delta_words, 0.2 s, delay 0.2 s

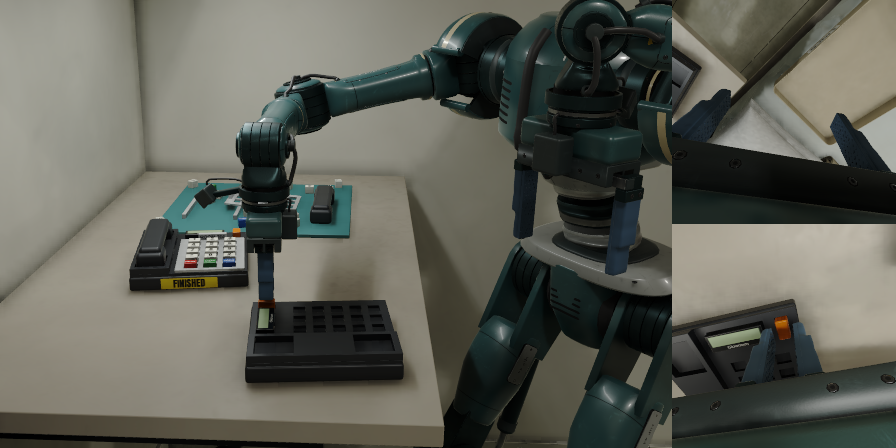R -97 437 1021, 0 100 0, -6 0 100, 21. L 234 259 726, 0 100 0, 53 0 -85, 110. Base. Camera 497, 0 32 95, 100 -1 0

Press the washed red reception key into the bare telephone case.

R left 10 up 8 away 94 tipaway 0 open 13 L right 0
